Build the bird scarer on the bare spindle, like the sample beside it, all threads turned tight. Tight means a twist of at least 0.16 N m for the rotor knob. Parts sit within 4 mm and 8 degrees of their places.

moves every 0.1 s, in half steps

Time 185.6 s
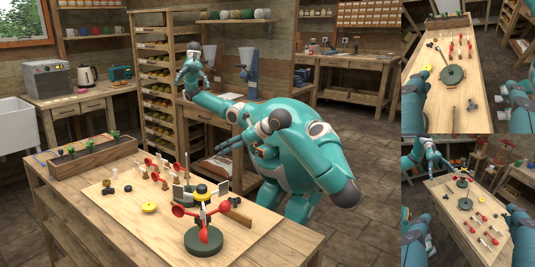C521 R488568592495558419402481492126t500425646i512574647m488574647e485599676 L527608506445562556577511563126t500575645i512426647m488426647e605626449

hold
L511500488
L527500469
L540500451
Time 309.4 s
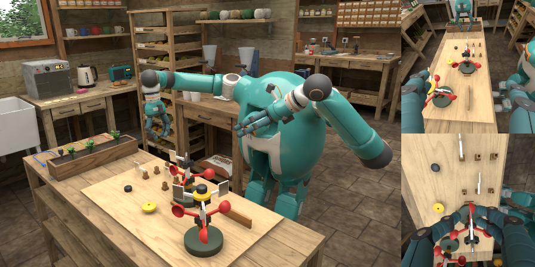C521 R451609545510599495571496570024t500479646i512520647m488520646e455567618 L538577474439562550570512571126t500575645i512426647m488426647e625595453

R421512569496500500500
R426536563496500500500
R432558557
R443576549497500501500
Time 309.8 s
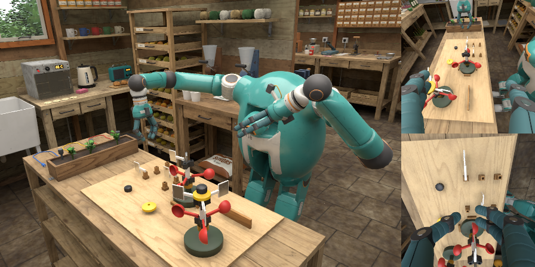C521 R436619558510599493571498570024t500479646i512520647m488520646e456569631 L538577474439562550570511571126t500575645i512426647m488426647e625595453

R451586542
R456590536496502503500e504522527
R463592532e503522520
R467594528
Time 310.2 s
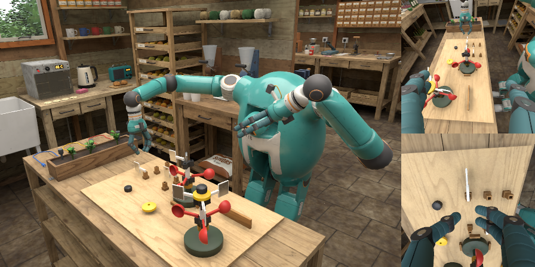C521 R427638566510599491572499570024t500479646i512520647m488520646e457574636 L538577474439562550570512571126t500575645i512426647m488426647e625595453

R475590523
R484576514
R493548505
R499524502
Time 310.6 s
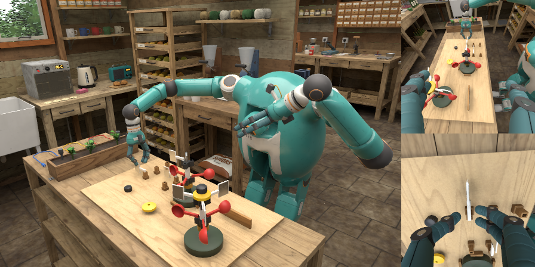C521 R424652569510599490572500570024t500479646i512520647m488520646e457581637 L538577474439562550570512571126t500575645i512426647m488426647e625595453

hold
R501500498
hold
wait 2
R503514499t500503499i500499500m500499500
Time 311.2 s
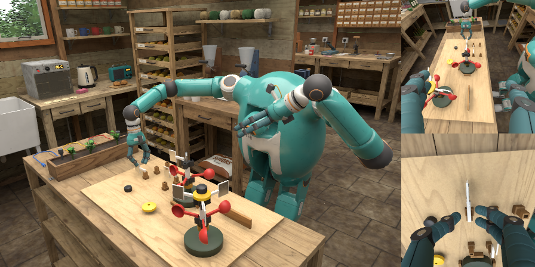C521 R424652569510599490572500570024t500479646i512520647m488520646e457581637 L538577474439562550570512571126t500575645i512426647m488426647e625595453

R504528500498500499500t500506498i500496499m500496499
R504534500t500502500i500499500m500499500
R504530500t500505499i500496499m500496499
R503518499t500498501i500500501m500500501
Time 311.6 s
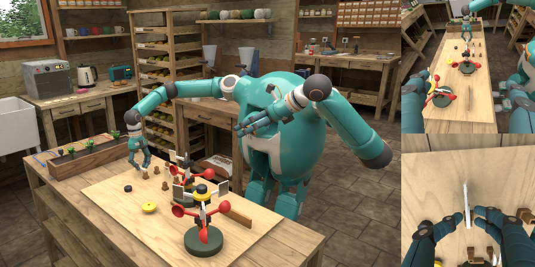C521 R425658568510599490572500570018t500483645i512518646m488518646e457584636 L538577474439562550570512571126t500575645i512426647m488426647e625595453

hold
hold
hold
Rt500505500i500494500m500494500
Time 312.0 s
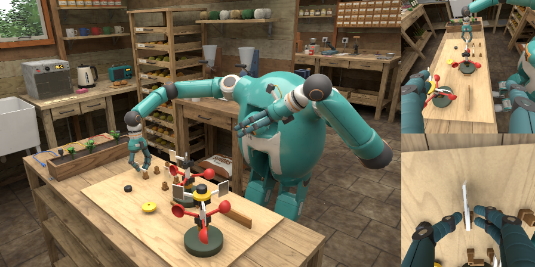C521 R425659568510599490572500570020t500481645i512518647m488518647e457585636 L538577474439562550570512571126t500575645i512426647m488426647e625595453

Rt500505500
Rt500505500i500494500m500494500
Rt500505500i500494499m500494499
Rt500505500i500494500m500494500
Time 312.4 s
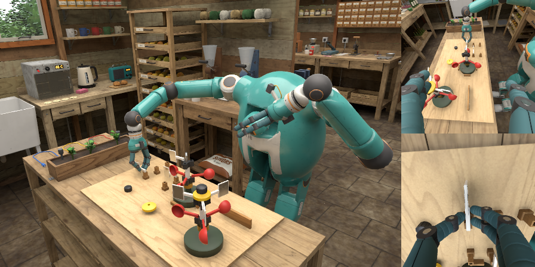C521 R425659568510599490572500570007t500487646i512511647m488511647e457585636 L538577474439562550570512571126t500575645i512426647m488426647e625595453

Rt500505500i500494500m500494500
Rt500503499i500498499m500498499
Rt500508496i500494497m500494497
Rt500514493i500490495m500490495
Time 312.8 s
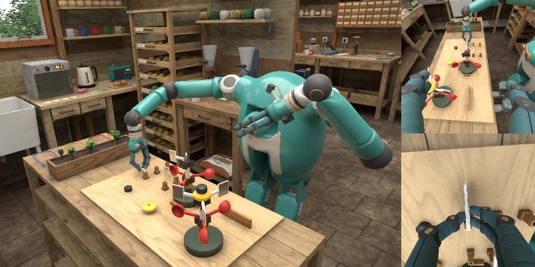C521 R425659568510599490572500570004t500489646i512510647m488510647e457584636 L538577474439562550570512571126t500575645i512426647m488426647e625595453

Rt500515492i500489494m500489494
Rt500515493i500488495m500488495
Ri500488495
Rm500488495
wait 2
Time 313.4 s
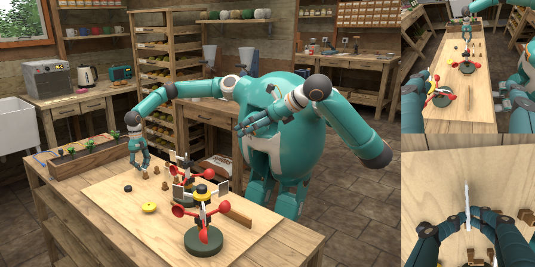C521 R425659568510599490572500570003t500490645i512509647m488509647e457585636 L538577474439562550570512571126t500575645i512426647m488426647e625595453

R500486500
R502470501
R503452499
R512444499500506500500
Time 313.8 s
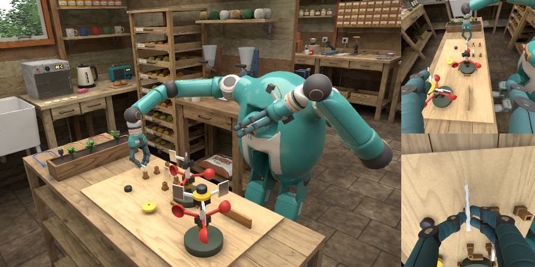C521 R426653569510599490572500570003t500490645i512509647m488509647e457582637 L538577474439562550570512571126t500575645i512426647m488426647e625595453

R546448495503526499500e505460521
R581454493505548498500
R603460489508560497500
R609460485508566497500
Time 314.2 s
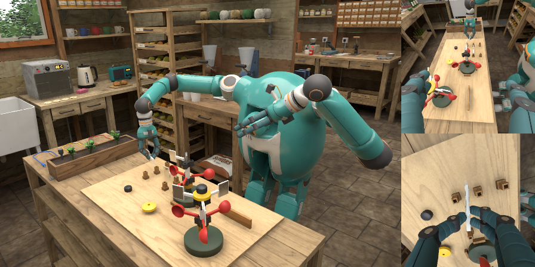C521 R440643567506599491589498545003t500490645i512509647m488509647e459574642 L538577474439562550570512571126t500575645i512426647m488426647e625595453

R609462478506568497500
R605464472505570496500
R604464462505572496500
R600464455505572498500
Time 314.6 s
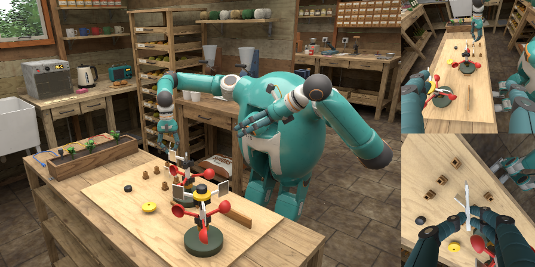C521 R463635561502600493600498496003t500490645i512509647m488509647e458572639 L538577474439562550570512571126t500575645i512426647m488426647e625595453

R597462449505572498500
R595462444504572497500e483500408
R592462437501572498500
R587462433501574498500
